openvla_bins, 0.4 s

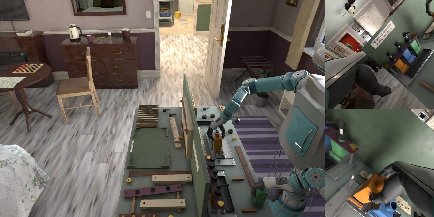R 339 183 1396, 14 90 42, -99 13 4, 47, tips 15 12 125, 21 74 126, 4 74 125. L 422 363 928, -18 80 57, 95 30 -11, 60, tips 15 -9 125, 21 -84 125, 4 -85 125. Base. Camera 1050, -2 -84 -54

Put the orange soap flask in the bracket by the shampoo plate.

133 136 128 139 121 138 86 128 128 128 128 128 128 128 128 128 128 128 128 128 128 128 160 128 128 128 128 128 128 128 128 128 128 128 128
